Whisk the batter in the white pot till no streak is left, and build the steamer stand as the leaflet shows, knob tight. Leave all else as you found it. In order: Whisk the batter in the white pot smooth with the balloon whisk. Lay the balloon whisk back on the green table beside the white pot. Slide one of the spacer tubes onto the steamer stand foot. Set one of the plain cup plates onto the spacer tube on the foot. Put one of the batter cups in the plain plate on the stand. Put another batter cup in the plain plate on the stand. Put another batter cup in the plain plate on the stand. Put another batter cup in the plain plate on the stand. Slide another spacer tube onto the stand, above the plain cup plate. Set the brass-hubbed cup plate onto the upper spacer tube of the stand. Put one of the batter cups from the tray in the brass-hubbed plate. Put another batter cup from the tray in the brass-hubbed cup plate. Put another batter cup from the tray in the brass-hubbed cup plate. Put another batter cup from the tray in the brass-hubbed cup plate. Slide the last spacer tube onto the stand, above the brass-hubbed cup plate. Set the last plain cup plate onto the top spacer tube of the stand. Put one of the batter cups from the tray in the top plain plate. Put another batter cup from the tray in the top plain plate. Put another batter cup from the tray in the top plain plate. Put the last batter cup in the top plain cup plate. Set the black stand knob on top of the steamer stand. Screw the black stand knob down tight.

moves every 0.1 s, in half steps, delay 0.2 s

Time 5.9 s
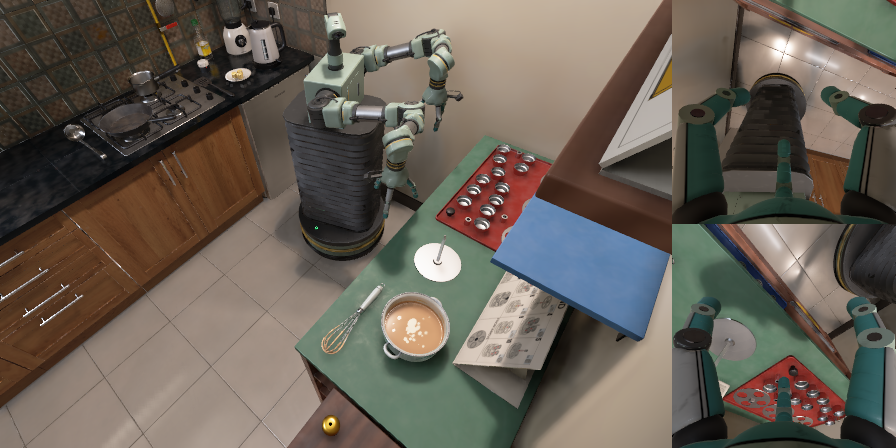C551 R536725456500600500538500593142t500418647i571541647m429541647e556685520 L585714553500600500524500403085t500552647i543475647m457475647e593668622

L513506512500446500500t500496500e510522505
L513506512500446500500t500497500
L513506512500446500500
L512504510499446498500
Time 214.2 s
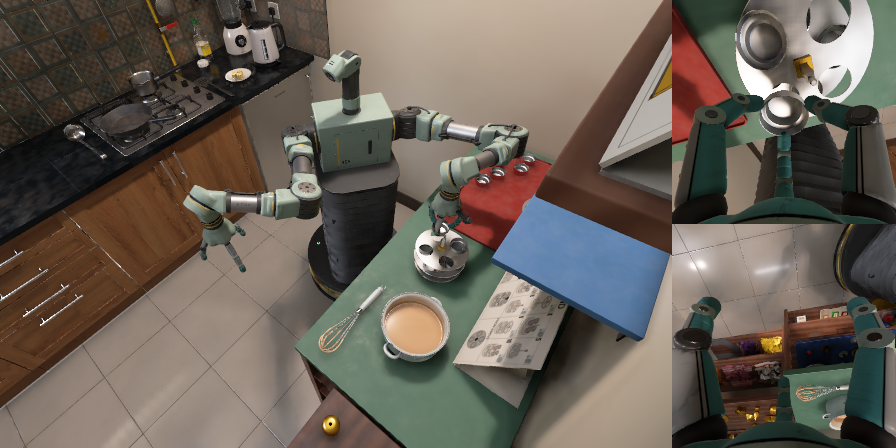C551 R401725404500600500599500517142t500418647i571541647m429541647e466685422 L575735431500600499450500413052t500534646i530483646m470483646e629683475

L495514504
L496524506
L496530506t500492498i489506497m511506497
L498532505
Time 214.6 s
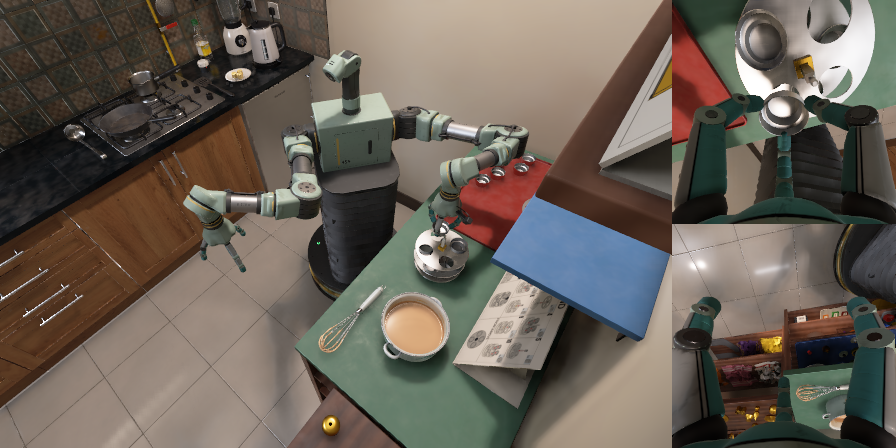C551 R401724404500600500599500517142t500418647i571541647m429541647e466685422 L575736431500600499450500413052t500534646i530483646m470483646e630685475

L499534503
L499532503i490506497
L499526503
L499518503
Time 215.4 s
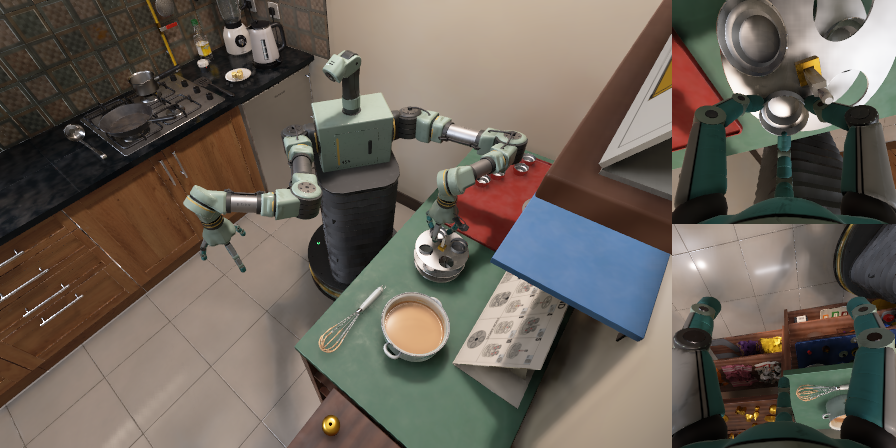C551 R401724404500600500599500517142t500418647i571541647m429541647e466685422 L575744431500600499450500413053t500534646i530483646m470483646e630689474

Lt500494499i492504498m508504498
Lt500498499i497502499m503502499
Lt500501500i501500500m499500500
Lt500502500i502499500m498499500
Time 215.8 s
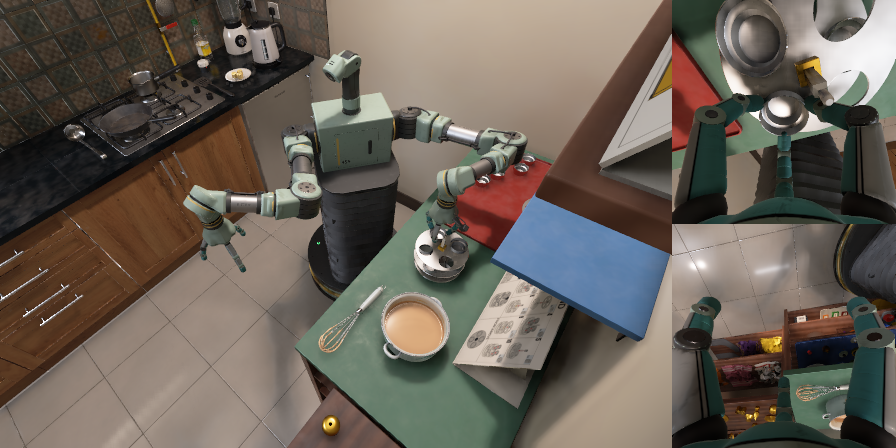C551 R401724404500600500599500517142t500418647i571541647m429541647e466685422 L575744431500600499450500413053t500535646i530483646m470483646e630689474

Lt500503500i503498500m497498500
hold
hold
Lt500501500i501499500
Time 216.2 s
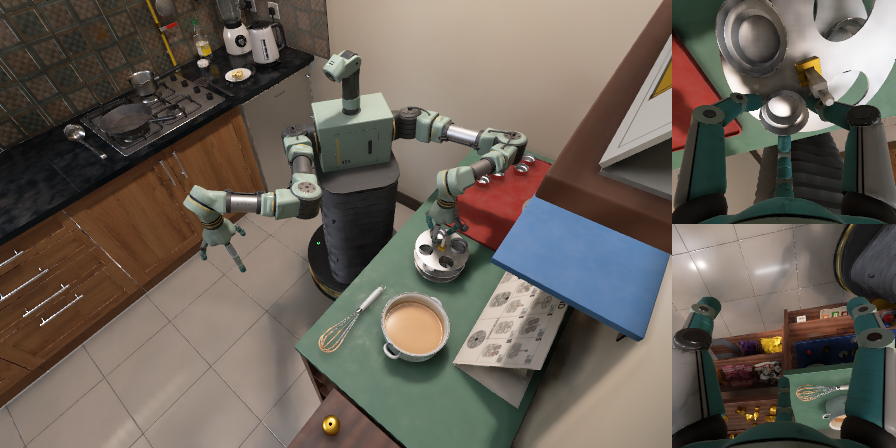C551 R401724404500600500599500517142t500418647i571541647m429541647e466685422 L575744431500600499450500413059t500538646i533482646m467482646e630689474

L501496502t500501500
L501486502m499499500
L501472502
L501442502
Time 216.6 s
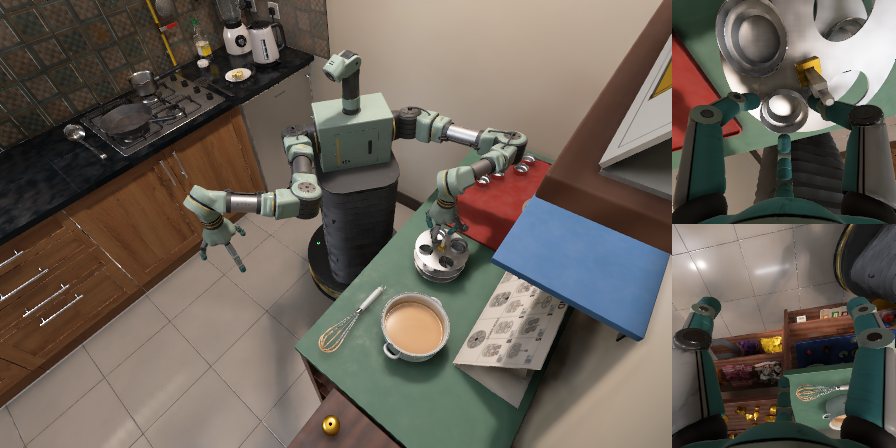C551 R401725404500600500599500517142t500418647i571541647m429541647e466685422 L575744431500600499450500413062t500539646i534481646m466481646e630689474

L501412504t500504500i503498500m497498500
L509392514
L520390531
L544422563500498500500
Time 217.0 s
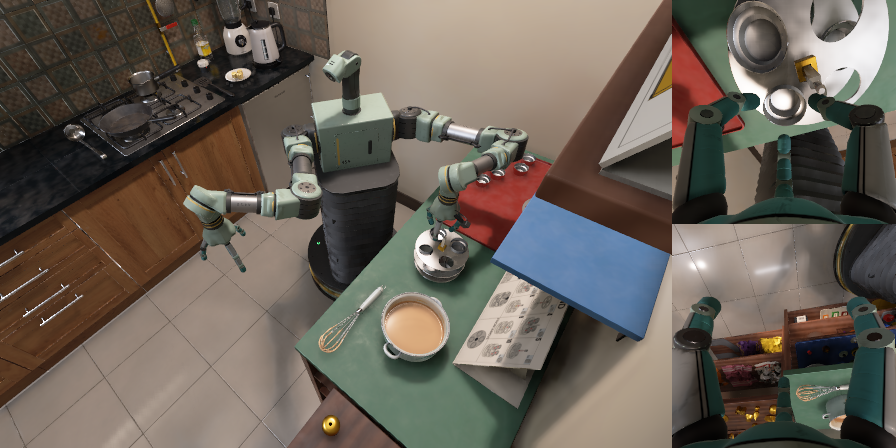C551 R401725404500600500599500517142t500418647i571541647m429541647e466685422 L575736431500600499450500413066t500541646i535480646m464480646e630683475

L568462592
L586498613
L594518623503498501500
L595528627503496501500
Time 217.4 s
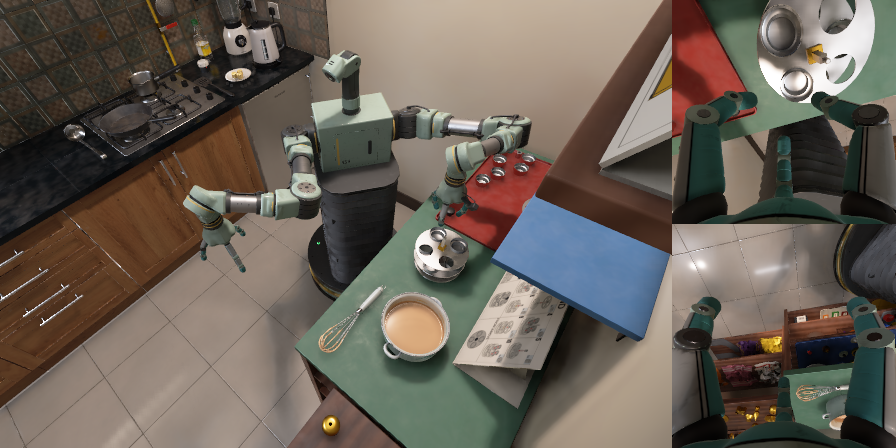C551 R401725404500600500599500517142t500418647i571541647m429541647e466685422 L581725440500600499451499413069t500543646i536479646m463479646e636679487

L593534628
L593536628
L593538626
L595538625500498500500
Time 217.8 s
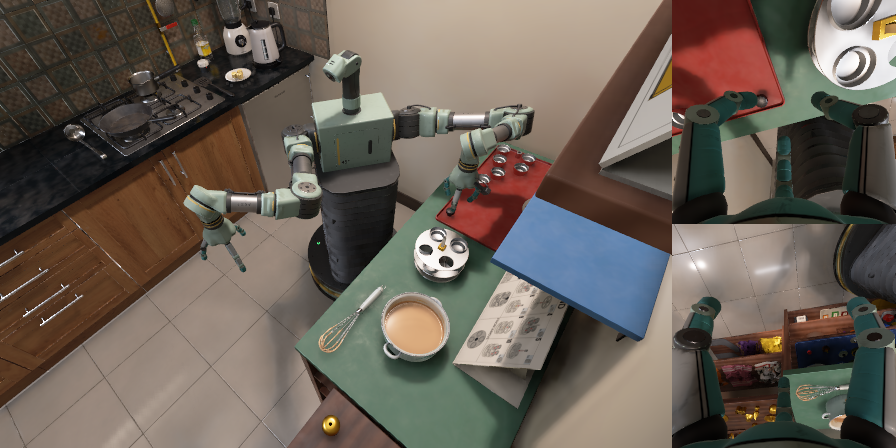C551 R402724404500600500599500517142t500418647i571541647m429541647e466685422 L596729458500600500452500412069t500543646i537479646m463479646e646685510

L594540623500496500500
L594542623
L594542623
L592544624501498497500
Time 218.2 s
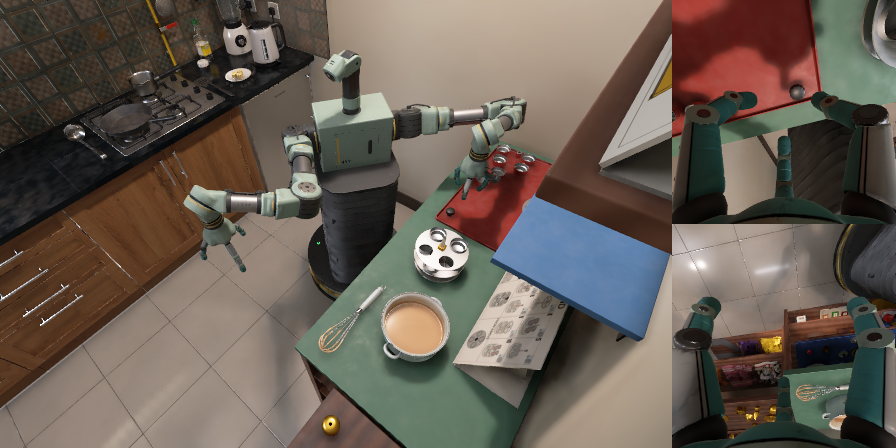C551 R402724404500600500599500517142t500418647i571541647m429541647e466685422 L610736476499600499453499412069t500543646i537479646m463479646e649695536

L594542623501498497500e454558666
L594542623501498497500e442546657
L591542622502496499500e436538645
L583538612
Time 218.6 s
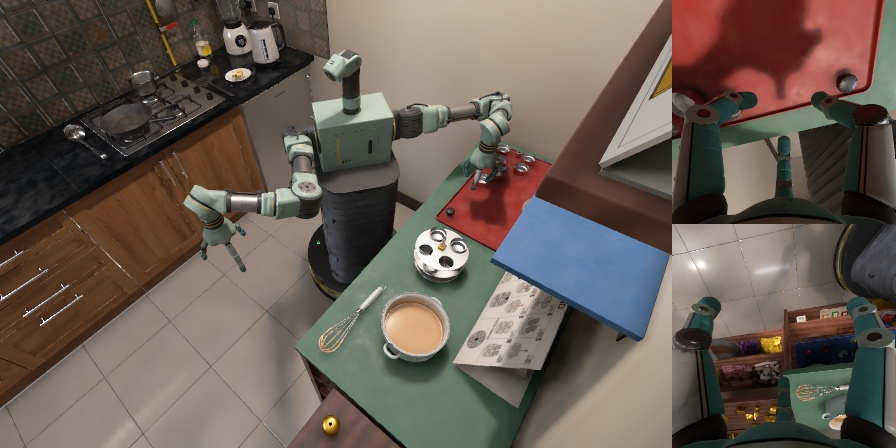C551 R402724404500600500599500517142t500418647i571541647m429541647e466685422 L624742494499600499454499411069t500543646i537479646m463479646e643705562

L572534597
L548520568
L527510539
hold
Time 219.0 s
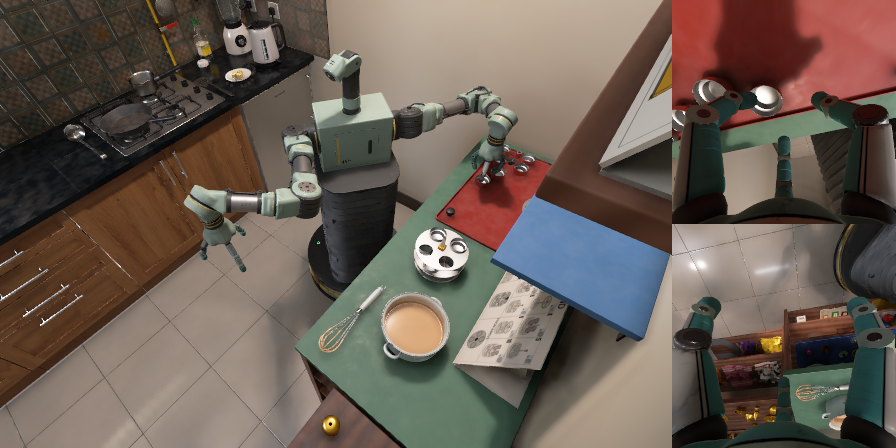C551 R402724404500600500599500517142t500418647i571541647m429541647e466685422 L637748510499600500456499410069t500543646i537479646m463479646e634708580

hold
hold
hold
hold
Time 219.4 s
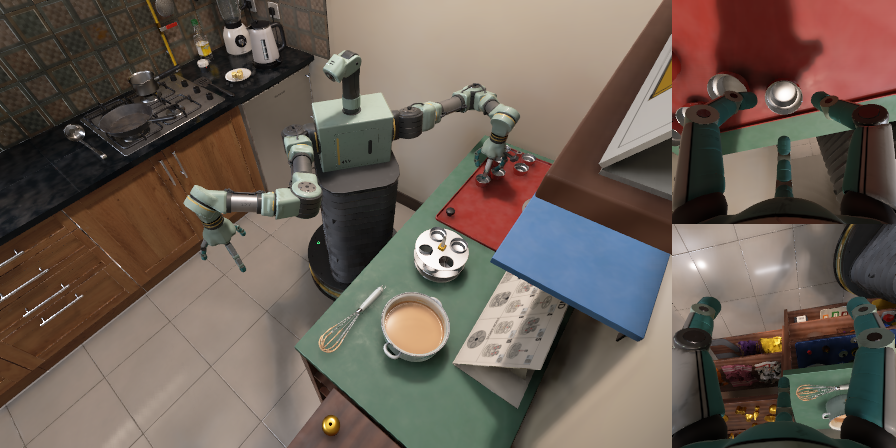C551 R402724404500600500599500517142t500418647i571541647m429541647e466685422 L640750514499600500456500410069t500543646i537479646m463479646e632708581

hold
hold
hold
L496498501
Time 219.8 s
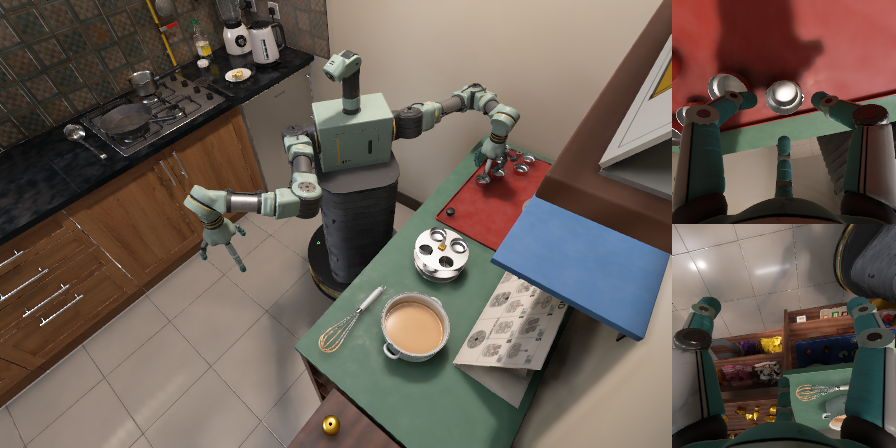C551 R402724404500600500599500517142t500418647i571541647m429541647e466685422 L640750514500600500456500410069t500543646i537479646m463479646e632708582

hold
hold
hold
L498526501499504498500
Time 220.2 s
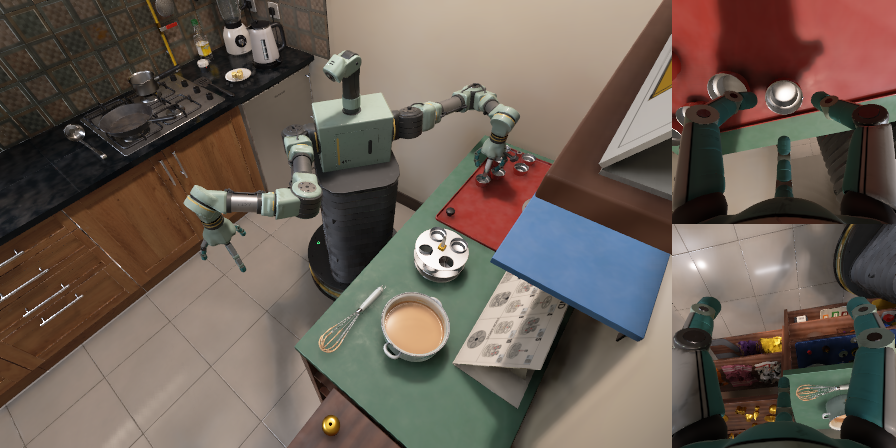C551 R402724404500600500599500517142t500418647i571541647m429541647e466685422 L639750514500600500456500410069t500543646i537479646m463479646e632708581

L498552501499510498500e494524502
L498570501
L498566501
L498546501500504500500
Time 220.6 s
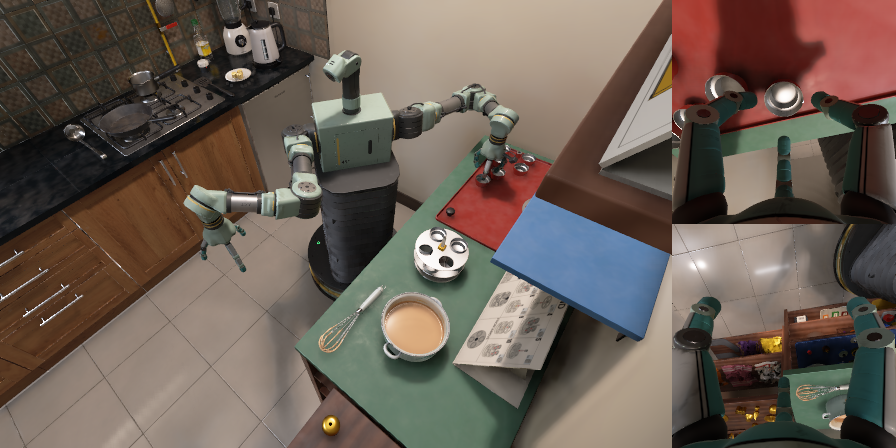C551 R402724404500600500599500517142t500418647i571541647m429541647e466685422 L639754514500600500454500411069t500543646i537479646m463479646e632710582

hold
hold
Lt500496500i497502500m503502500
Li496502500m504502500
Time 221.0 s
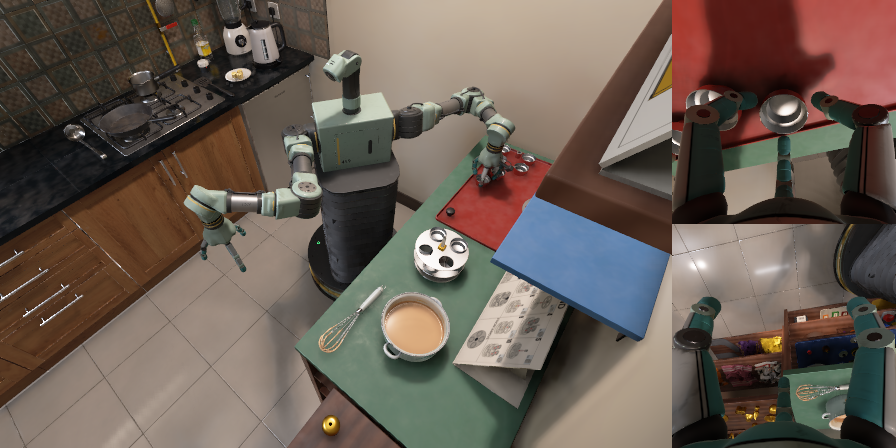C551 R402724404500600500599500517142t500418647i571541647m429541647e466685422 L639761513500600500451500413069t500543646i537479646m463479646e631712583

Lt500496500
Lt500496500i496502500m504502500
Lt500496500i496502500m504502500
Lt500496500i496502500
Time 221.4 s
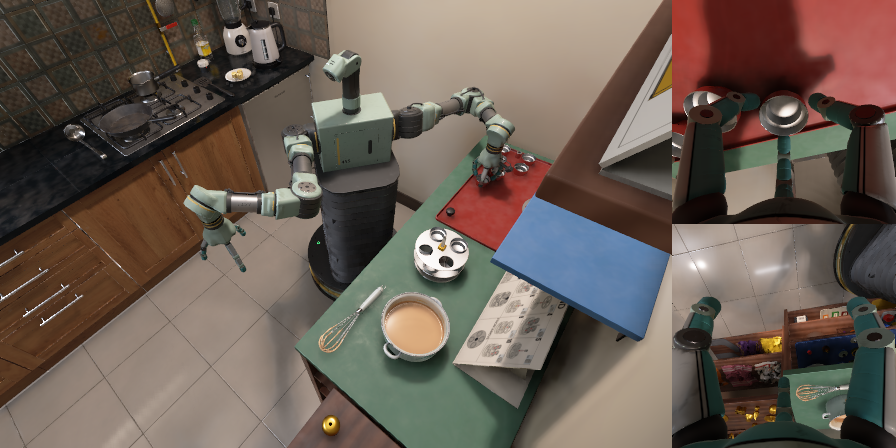C551 R402724404500600500599500517142t500418647i571541647m429541647e466685422 L639762513500600500451500413061t500539646i533481646m466480646e631712583

Lt500498500i497502500m503502500
Lt500492498i489507497m511506497
L499494503t500485495i481511493m519511493
L499476503
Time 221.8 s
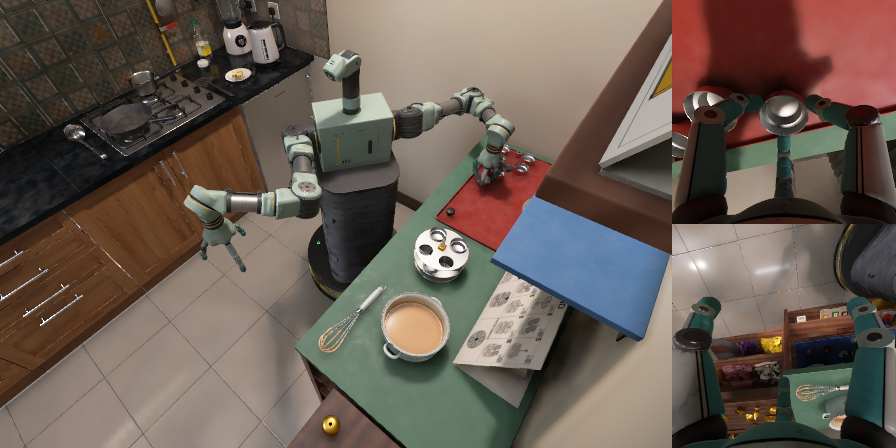C551 R402724404500600500599500517142t500418647i571541647m429541647e466685422 L639762513500600500451500413055t500536646i530482646m469482646e631712583

L498452501t500488496i484509494m516509494
L494424496t500489497i486508495m514508495e515476484
L487406488499502498500t500490498i487508496m513507496
L467402463499508498500t500491498i488507496m512507496
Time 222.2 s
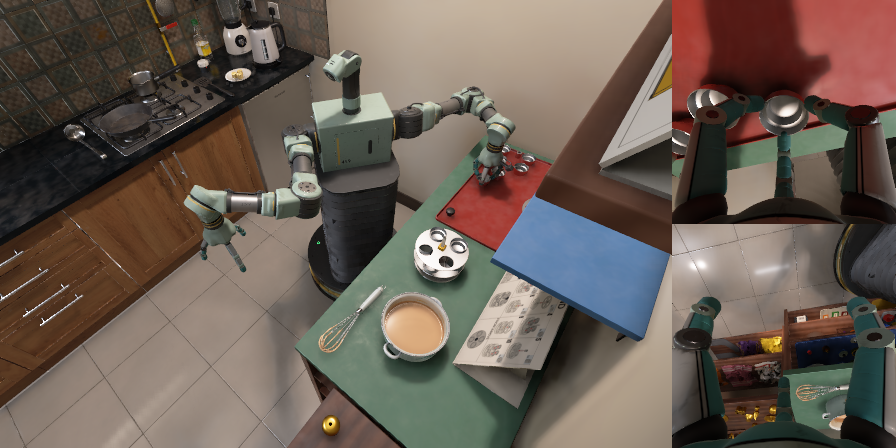C551 R402724404500600500599500517142t500418647i571541647m429541647e466685422 L639758514500600500451500413052t500534646i529483646m470483646e632710582

L445408437500512500500
L426418414500518500500t500492498i489506497m511506497
L415428401500518500500m510506497
L410436394500520500500i490506497
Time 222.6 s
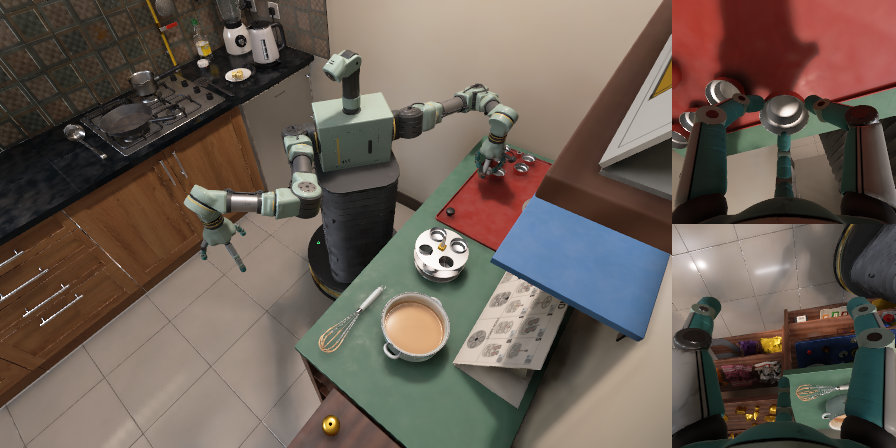C551 R402724404500600500599500517142t500418647i571541647m429541647e466685422 L635745508501600500448500414052t500535646i529483646m470483646e638705573

L408440393500520500500
L405442392500520500500i490505497m509505497
L403442393500520500500t500493498
L399446392501518502500
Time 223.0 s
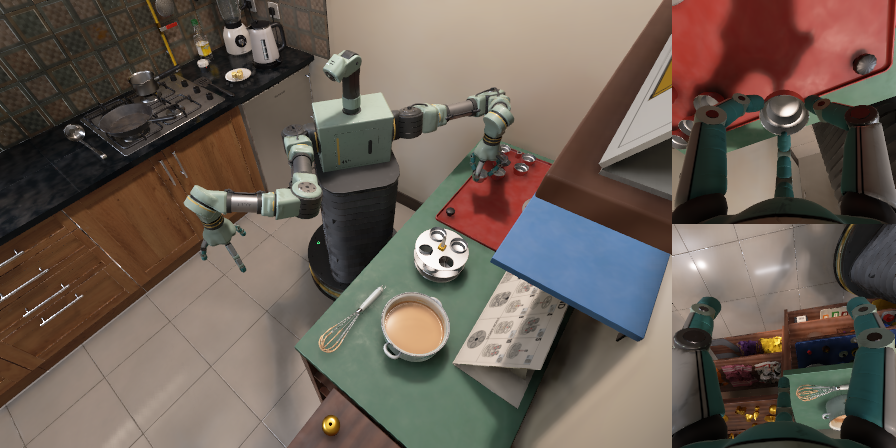C551 R402724404500600500599500517142t500418647i571541647m429541647e466685422 L622735492501600500440501420053t500535646i530483646m470483646e647699551

L397448393501518502500e503440322
L397450393501518502500e489440323
L397452393500520500500
L395456393498520501500
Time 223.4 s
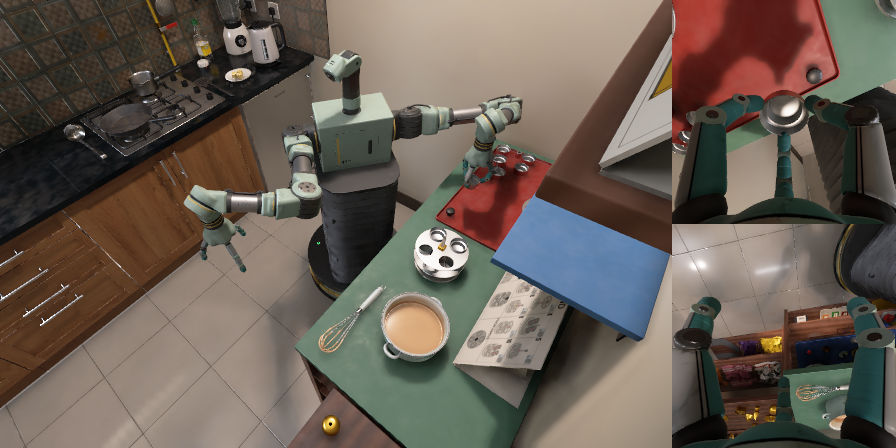C551 R402724404500600500599500517142t500418647i571541647m429541647e466685422 L608728476500600501432501426053t500535646i529483646m470483646e649691524

L395460393498520501500
L395464392498520501500
L396468389500520500500
L397472386500520500500
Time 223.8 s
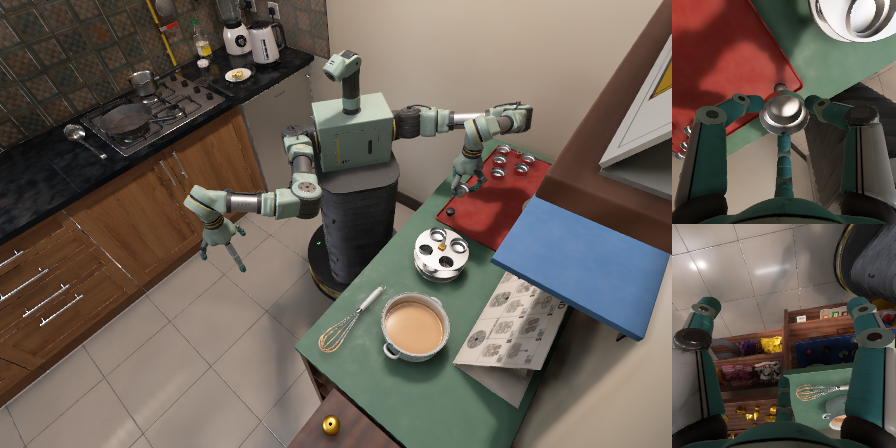C551 R402724404500600500599500517142t500418647i571541647m429541647e466685422 L593721459501600500425501434053t500535646i529483646m470483646e643683499

L401480385500520500500
L406488381498520501500
L411498377498520501500
L416508375498520501500
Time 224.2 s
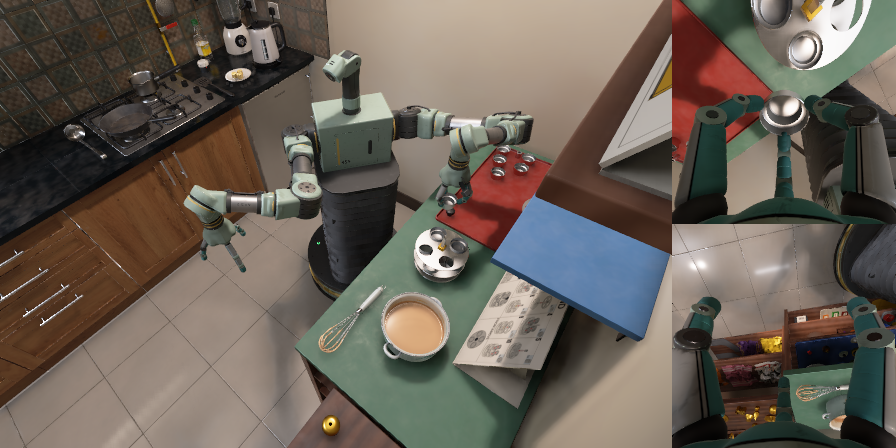C551 R401725404500600500599500517142t500418647i571541647m429541647e466685422 L578718442501600501419501442053t500535646i529483646m470483646e631678479

L423522377498518501500
L440548400498516501500
L459576430
L479588461
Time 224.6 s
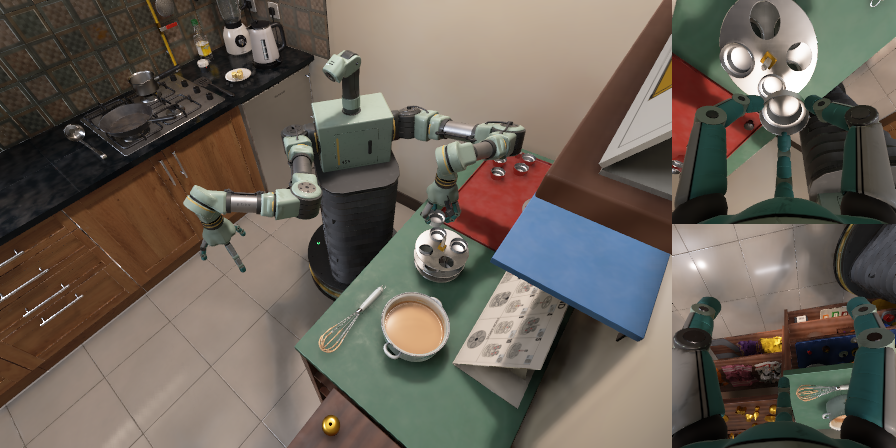C551 R401725404500600500599500517142t500418647i571541647m429541647e466685422 L566719423500600501413501450053t500535646i529483646m470483646e618677464

L492586484
L499562496
hold
hold
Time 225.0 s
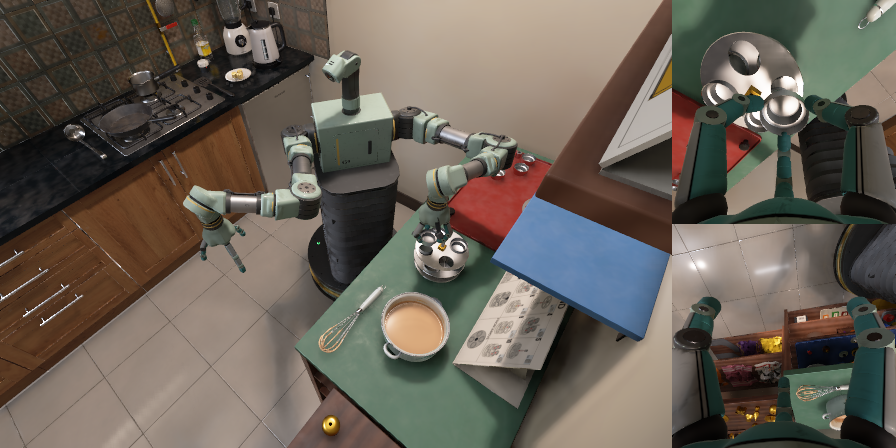C551 R401725404500600500599500517142t500418647i571541647m429541647e466685422 L562732416500600501412501453053t500535646i529483646m470483646e616685460

L499502503
Lt500492498i490506497
hold
hold
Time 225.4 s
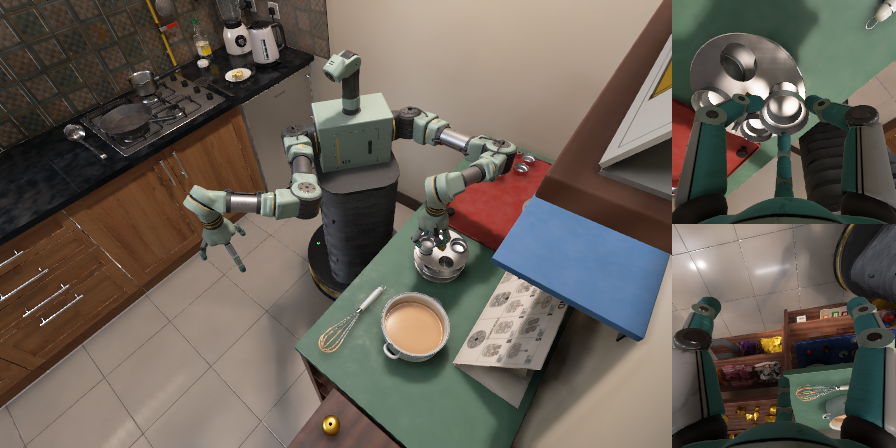C551 R401725404500600500599500517142t500418647i571541647m429541647e466685422 L562735416500600500412500453053t500535646i529483646m470483646e616686460

hold
L501498502
L503498503
hold
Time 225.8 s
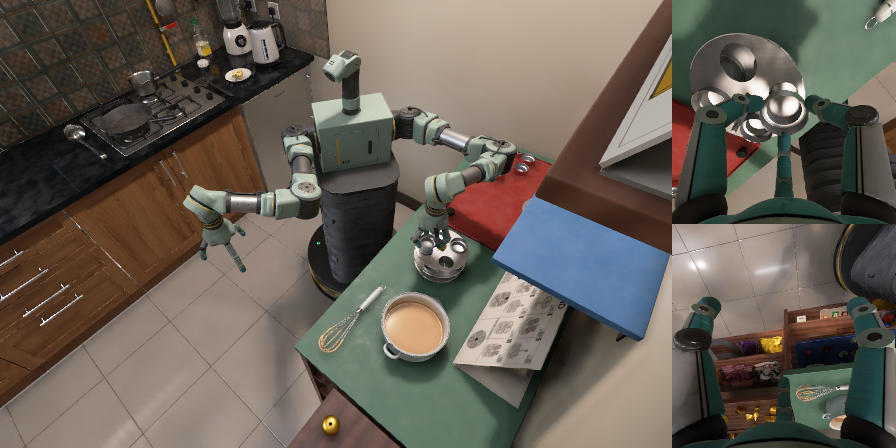C551 R401725404500600500599500517142t500418647i571541647m429541647e466685422 L562735416500600500412500453053t500535646i529483646m470483646e616686460

hold
hold
hold
L499508503
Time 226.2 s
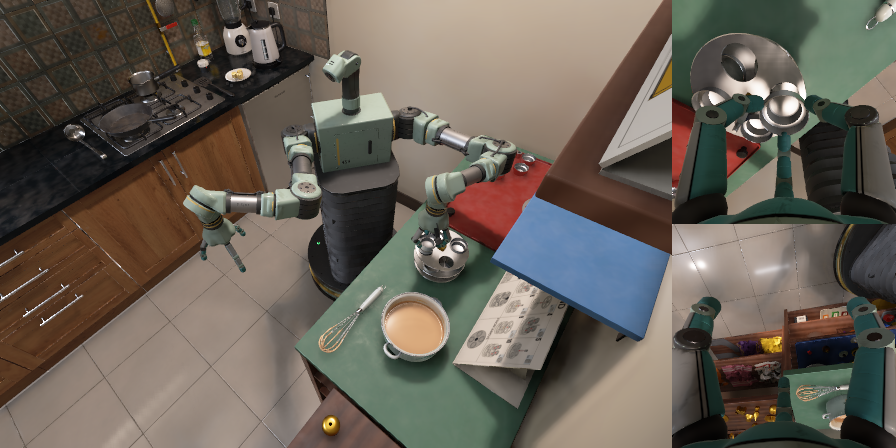C551 R401725404500600500599500517142t500418647i571541647m429541647e466685422 L562735416500600500412500453053t500535646i529483646m470483646e616686460

L499520503
L499532503
L501536502
L501538502
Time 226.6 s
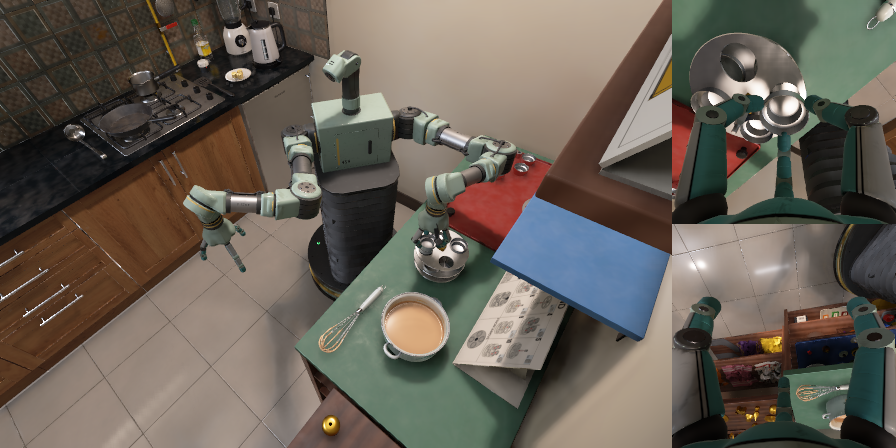C551 R401725404500600500599500517142t500418647i571541647m429541647e466685422 L562737416500600500412500453053t500535646i529483646m470483646e616688460

L501534502
L499524503
L499514503
hold
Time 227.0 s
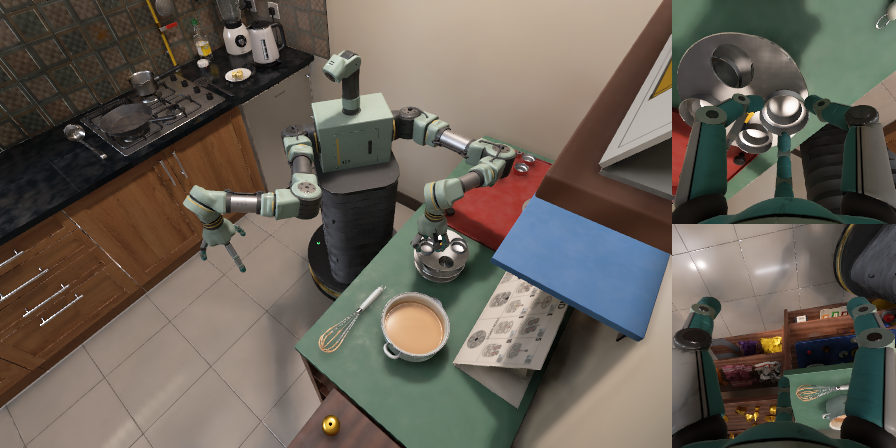C551 R401725404500600500599500517142t500418647i571541647m429541647e466685422 L562742416500600500412500453053t500535646i529483646m470483646e617691460

L501500502
hold
hold
Lt500496499i495503499m505503499
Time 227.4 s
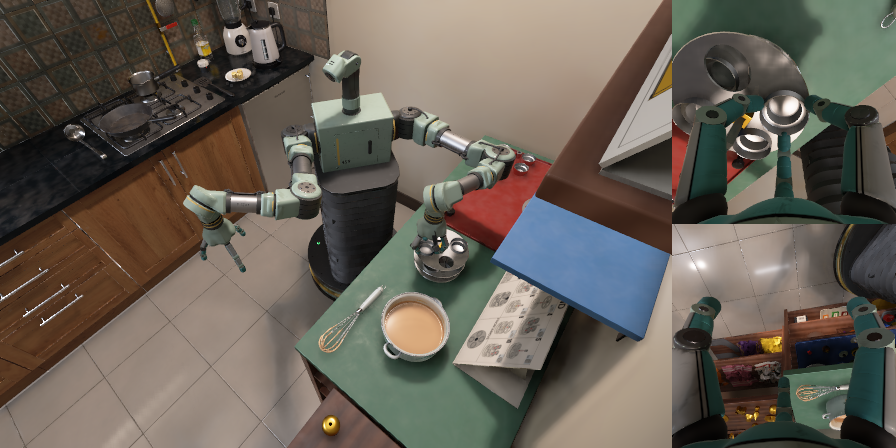C551 R401725404500600500599500517142t500418647i571541647m429541647e466685422 L562744416500600500412500453053t500535646i529483646m470483646e617692460

Lt500501500i499500500m501500500
Lt500502500i501499500m499499500
Lt500503500i502499500m498499500
Lt500503500i503498500m497498500
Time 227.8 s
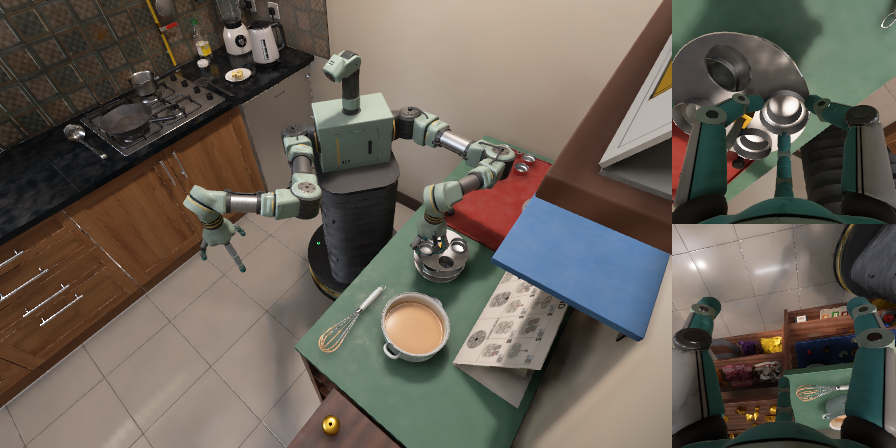C551 R401725404500600500599500517142t500418647i571541647m429541647e466685422 L562744416500600500412500453055t500536646i530482647m469482646e617692460

Li502499500m498499500
Li502499500
Li502499500
L499492503m499499500
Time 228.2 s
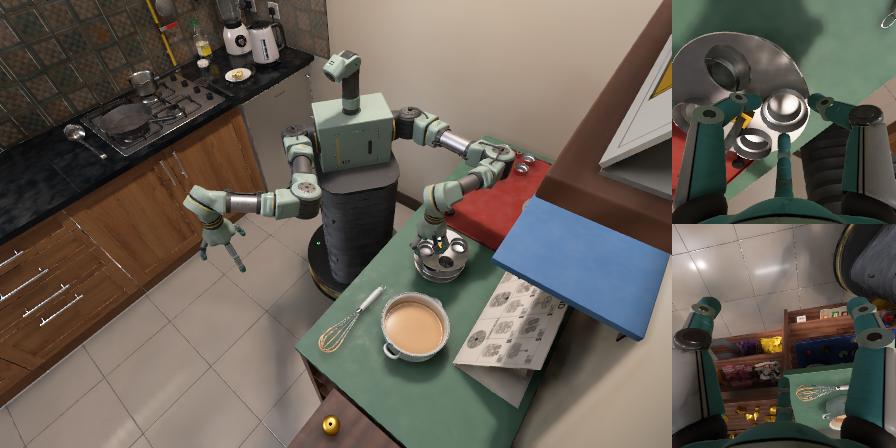C551 R401725404500600500599500517142t500418647i571541647m429541647e466685422 L562744416500600500412500453061t500539646i533481647m467481646e617692460

L501480504e494498496
L501456504t500501500
L501424502
L508398510t500504500i503498500m497498500
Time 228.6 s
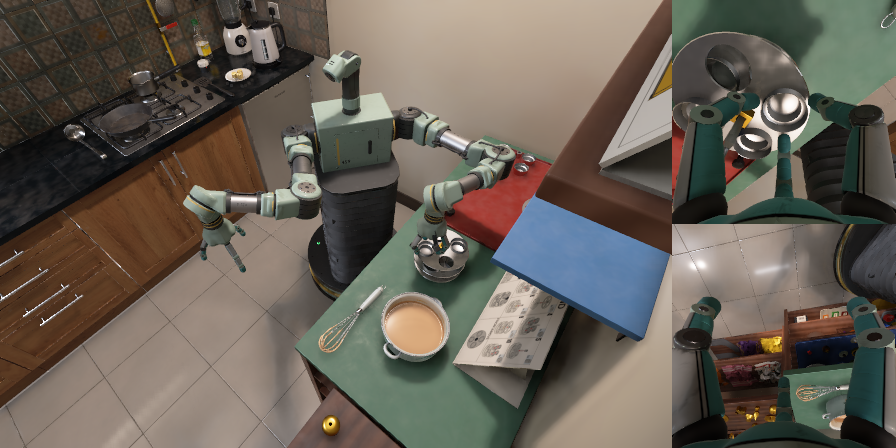C551 R401725404500600500599500517142t500418647i571541647m429541647e466685422 L562743416500600500412500453063t500539646i534480647m466480646e617691460

L517384524500498500500
L539396550500496500500
L567424578500494500500
L590456601500492500500
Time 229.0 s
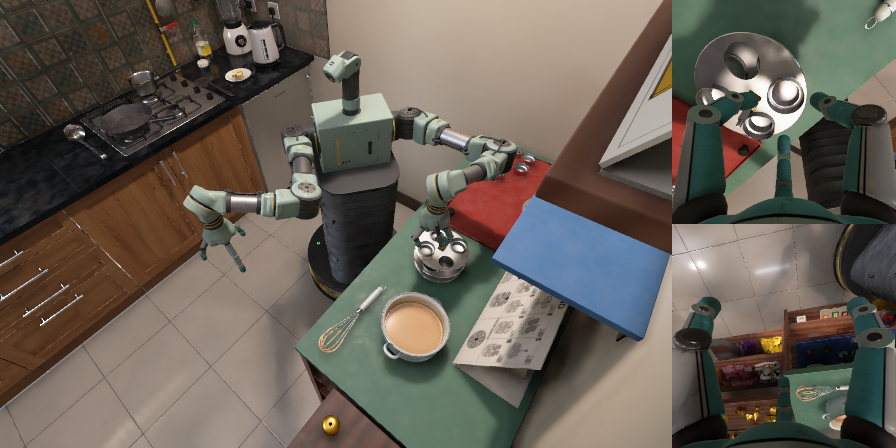C551 R401725404500600500599500517142t500418647i571541647m429541647e466685422 L564729418500600500412500453068t500543646i536479647m464479646e618681463

L604480615500490500500
L608498622500488500500
L609508624500488500500
L607516625502490499500
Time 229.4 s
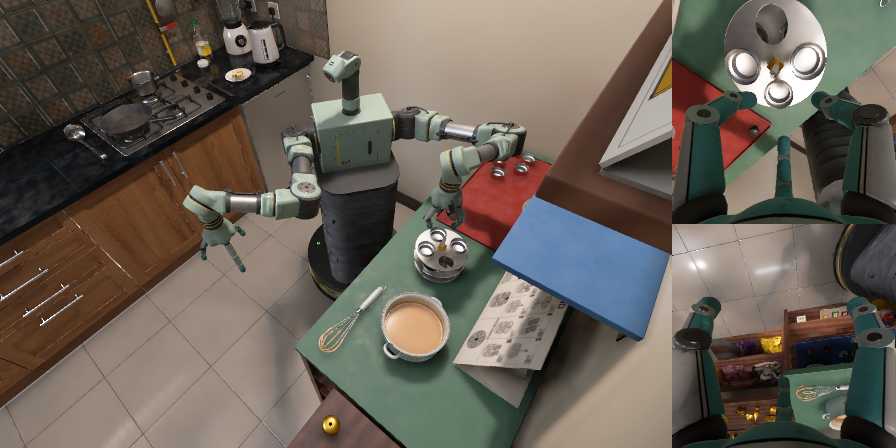C551 R401725404500600500599500517142t500418647i571541647m429541647e466685422 L576722432500600499414500449070t500543646i537478647m463478646e631680478

L607522623502490499500
L607526623502490499500
L606530621502490499500
L604532622502490499500
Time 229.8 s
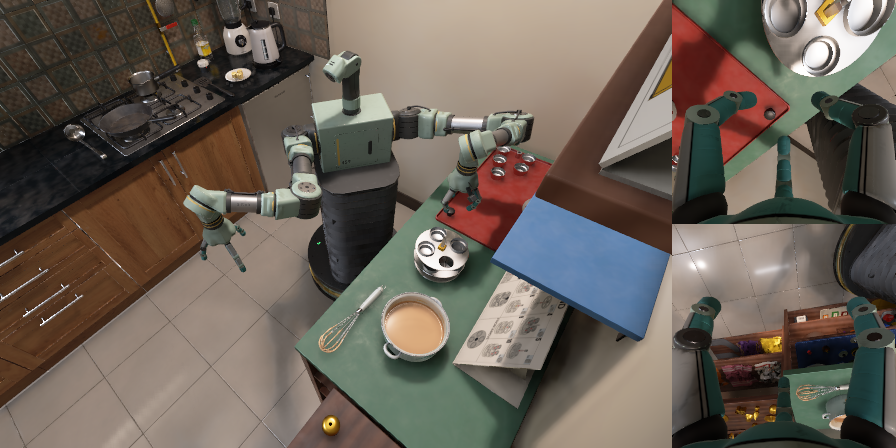C551 R401724404500600500599500517142t500418647i571541647m429541647e466685422 L593724450500600499417500444070t500543646i537478647m463478646e643684500

L604534622502490499500
L603536620500490500500
L603538620500490500500
L603540620500490500500
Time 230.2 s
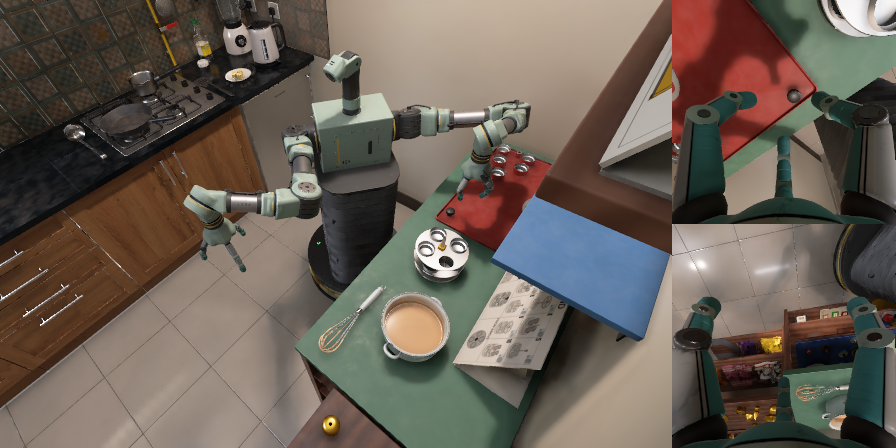C551 R402724404500600500599500517142t500418647i571541647m429541647e466685422 L609729467500600500420500440070t500543646i537478647m463478646e649691525

L603538620502490499500
L603540620502490499500
L603540620502490499500
L601540621501492497500
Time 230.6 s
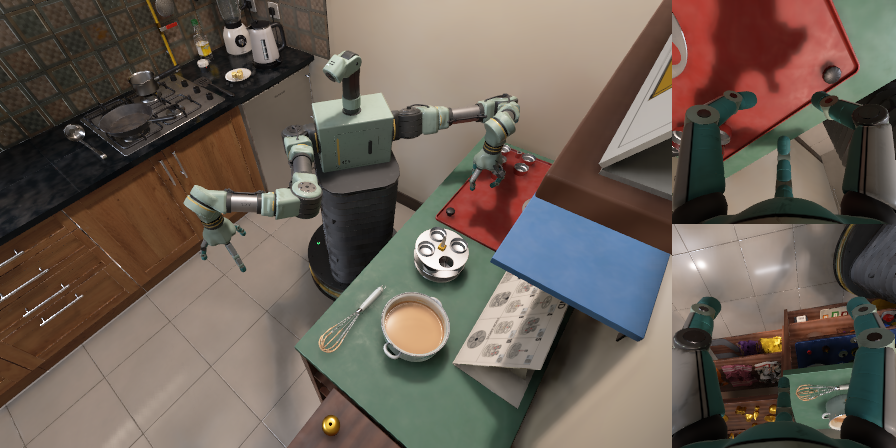C551 R402724404500600500599500517142t500418647i571541647m429541647e466685422 L624736485499600500423499436070t500543646i537478647m463478646e647701550

L604540622501492497500
L604540622501492497500
L604540622499490498500e439512607
L597538614499490498500e444512591
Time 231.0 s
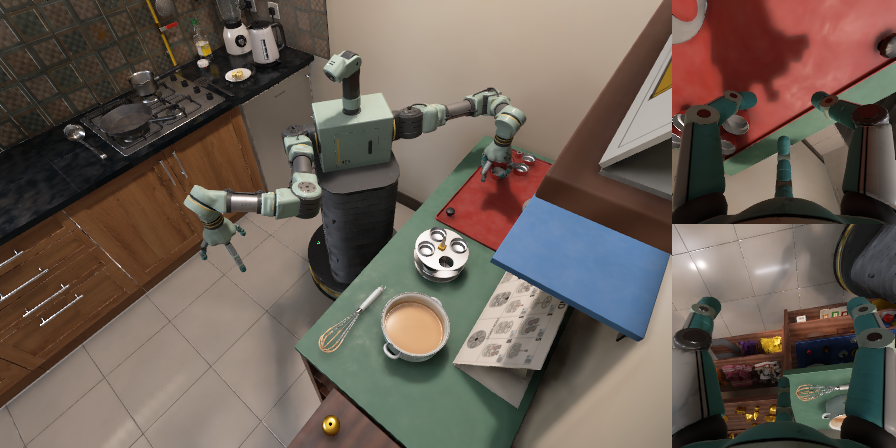C551 R402724404500600500599500517142t500418647i571541647m429541647e466685422 L640742502499600500426499433070t500543646i537478647m463478646e639704572

L586534603e453512568
L565526580502494499500
L542516551
hold
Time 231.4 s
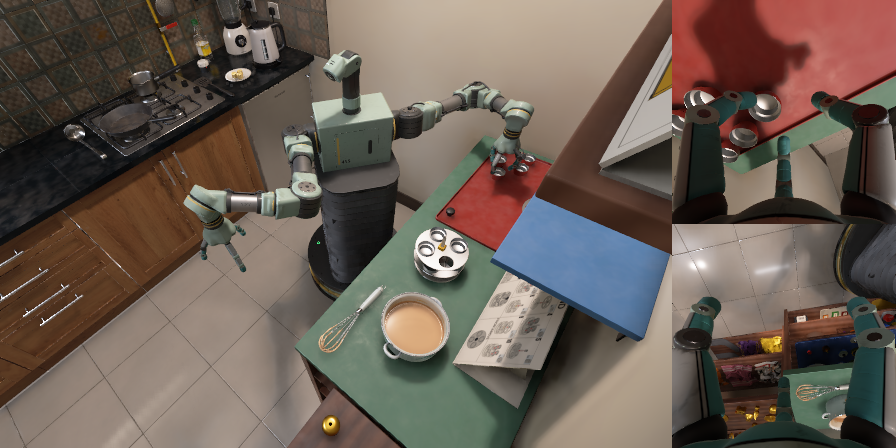C551 R402724404500600500599500517142t500418647i571541647m429541647e466685422 L654748519500600499429499430070t500543646i537478647m463478646e631706584

hold
hold
hold
hold
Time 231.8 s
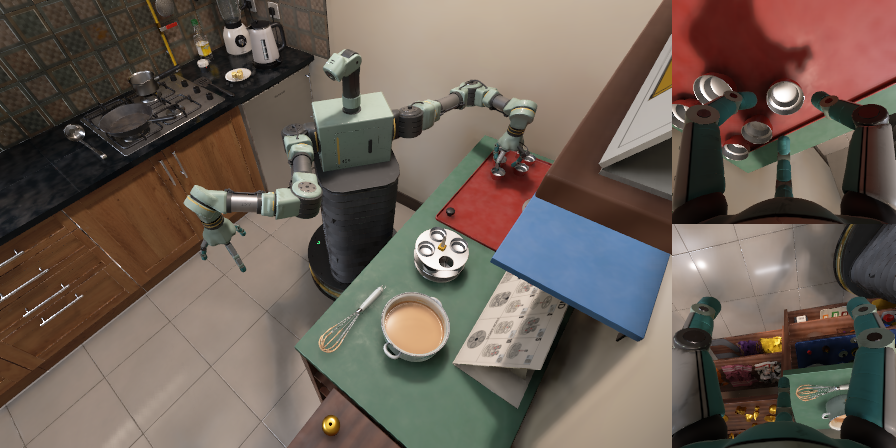C551 R402724404500600500599500517142t500418647i571541647m429541647e466685422 L659750523500600500430500429070t500543646i537478647m463478646e630706585

hold
L496496501
L496496499
hold
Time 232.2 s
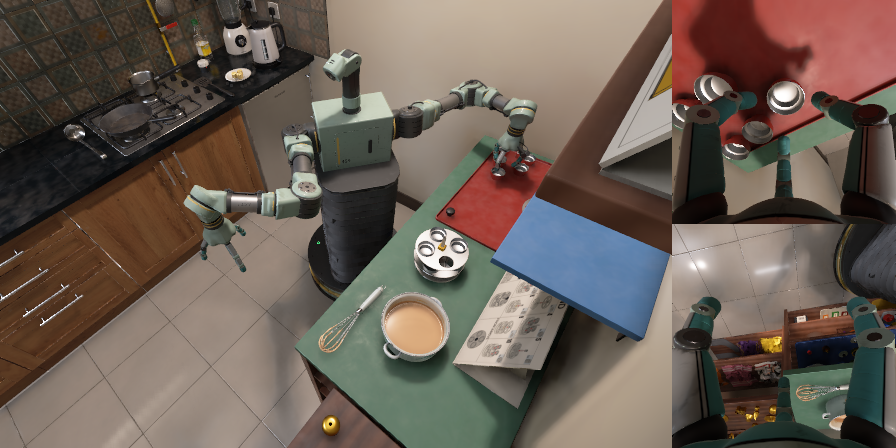C551 R402724404500600500599500517142t500418647i571541647m429541647e466685422 L659750523500600500430500429070t500543646i537478647m463478646e630706585

hold
hold
hold
L496524501
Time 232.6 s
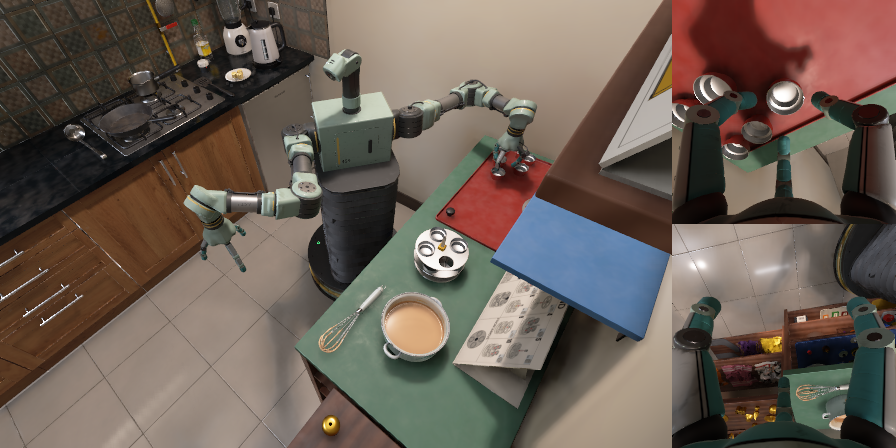C551 R402724404500600500599500517142t500418647i571541647m429541647e466685422 L658750523500600500430500429070t500543646i537478647m463478646e630706585

L494552502497500499500
L494568502e489544506
L495566504
L496546501
